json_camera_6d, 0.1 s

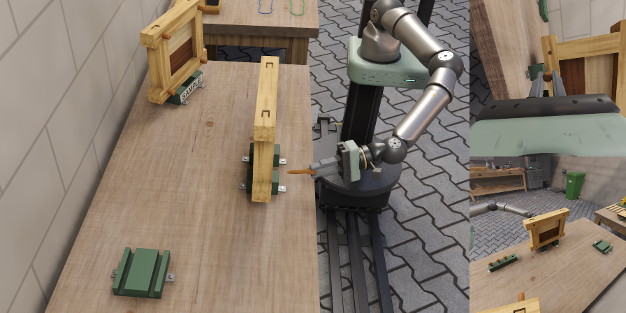R 219 39 1382, -97 25 -4, -18 -79 -58, 16. Base. Camera 1006, 0 -76 -65
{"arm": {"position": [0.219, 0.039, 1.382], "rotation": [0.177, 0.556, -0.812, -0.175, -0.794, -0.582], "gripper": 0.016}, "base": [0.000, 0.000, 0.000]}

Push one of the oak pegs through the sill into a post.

{"arm": {"position": [0.208, 0.065, 1.361], "rotation": [0.224, 0.607, -0.763, -0.057, -0.773, -0.632], "gripper": 0.000}, "base": [0.000, 0.000, 0.000]}
